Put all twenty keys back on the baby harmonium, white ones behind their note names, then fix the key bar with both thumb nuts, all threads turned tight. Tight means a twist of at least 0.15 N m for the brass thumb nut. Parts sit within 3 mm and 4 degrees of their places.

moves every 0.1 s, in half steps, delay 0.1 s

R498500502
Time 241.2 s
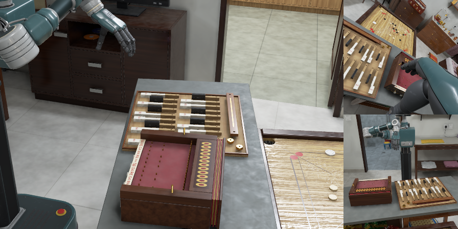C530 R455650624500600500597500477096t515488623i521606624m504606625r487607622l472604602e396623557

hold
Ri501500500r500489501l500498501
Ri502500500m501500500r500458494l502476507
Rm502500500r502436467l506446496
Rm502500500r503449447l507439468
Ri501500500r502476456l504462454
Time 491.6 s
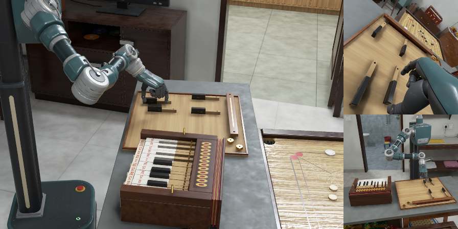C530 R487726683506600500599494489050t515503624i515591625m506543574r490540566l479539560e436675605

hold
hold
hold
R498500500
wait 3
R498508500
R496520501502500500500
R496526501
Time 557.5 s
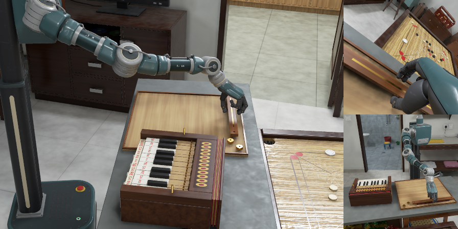C530 R565731675501600502600499496041t515519624i523575625m506575625r490541566l479539560e462669648

hold
hold
R496498501
Rt501508500i498493500m498493500
Rt501514501i498495501m498494502
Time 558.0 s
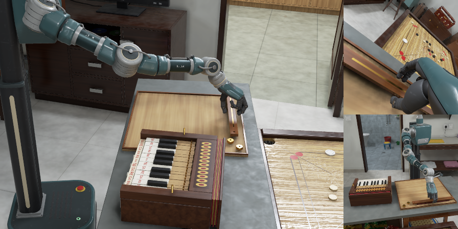C530 R566731675501600502600499496039t515520624i523574625m505574625r490541566l479539560e462670648

Rt501512500i499495500m498494501
Rt501509500i499494500m500493500
Rt501511498m500492499
Rt502516496i500495500
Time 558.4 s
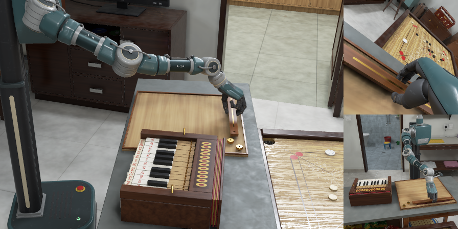C530 R566731675501600502600499496026t516528626i521569626m504568627r490541566l479539560e462669648

Rt501518496i500496500m500491499
Rt501519495m500491498
Rt501520495
Rt500519495
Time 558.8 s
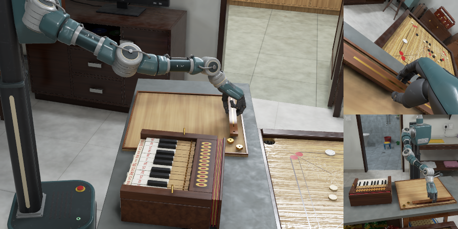C530 R565731676501600502600499496025t516530626i521570627m503569628r490541566l479539560e462669648

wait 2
R496492501
R496482501
R498464500
R496454503e506480487
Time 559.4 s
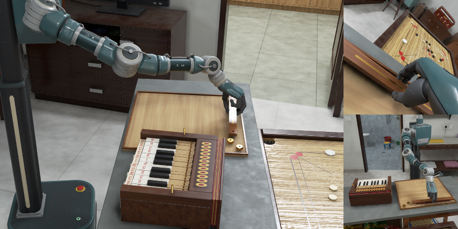C530 R565728675501600502600499496025t516530626i521571627m503570628r490541566l479539560e462669646

R496464501
hold
hold
hold
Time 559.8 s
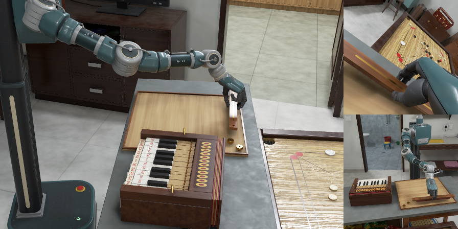C530 R565724675501600502600499496025t516531626i521571627m503570628r490541566l479539560e463667644

R493480497
R490462491
R489444482
R486432478
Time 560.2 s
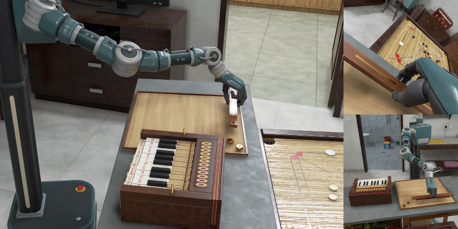C530 R564717673501600502600499496025t516531626i521571627m503570628r490541566l479539560e462665639

R483418470
R479412461
R470420442
R461438427500500500500e473480425
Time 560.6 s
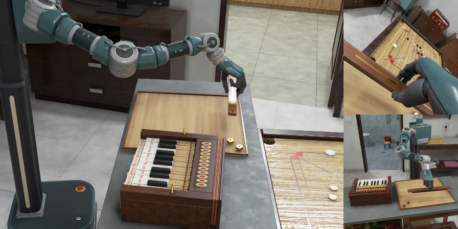C530 R560700664501600502600499496025t516531626i521571627m503570628r490541566l479539560e459661628

R455462412
R454480406
R452494405500502500500
R452496405
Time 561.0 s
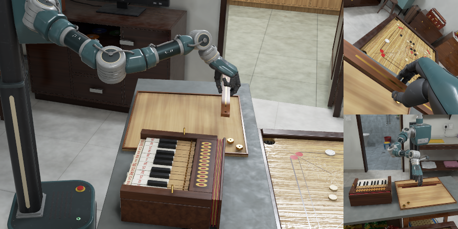C530 R551696644502600502600498495025t516531626i521571627m503570628r490541566l479539560e450660610

R452496405500500498500
R452496405
R449498403498500500500
R449498403498502500500e440476445
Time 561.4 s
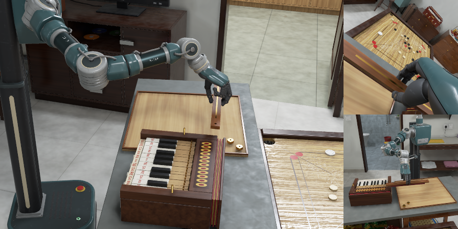C530 R541696623503600501600498495025t516531626i521571627m503570628r490541566l479539560e437658596

R452498405
R452496405
R452496405
R452496405500500498500
